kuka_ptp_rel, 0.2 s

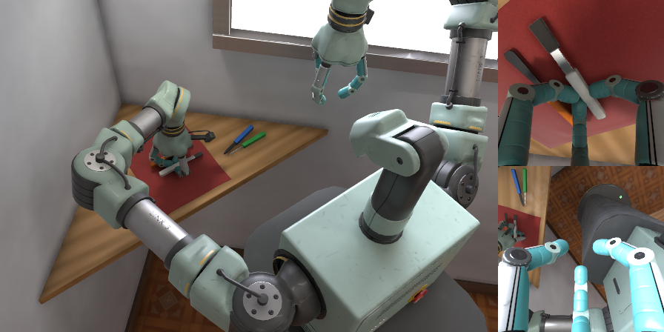R joints 146 32 -92 110 -78 122 53, 283 -120 1243, 0 0 -100, -97 23 0, 35, tips 0 -26 146, 22 13 147, -22 13 147. L joints 94 19 -104 83 -116 94 -145, 558 87 864, 3 4 -100, -100 0 -3, 10, tips 0 18 132, 8 -7 131, -7 -7 131. Torso joints 320. Base. Camera -146 413 1858, 47 -39 -79, -59 -81 4

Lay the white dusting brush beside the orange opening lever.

R: GRIP(35.6)
L: PTP_REL {A1 0.21, A2 0.04, A3 0.03, A4 0.09, A5 0.10, A6 0.15, A7 -0.06}
L: SET_thumb({thumb_x 0.0, thumb_y 6.0, thumb_z 2.0})
L: SET_index({index_x 3.6, index_y -4.2, index_z 2.9})
L: SET_middle({middle_x -3.0, middle_y -4.0, middle_z 2.0})
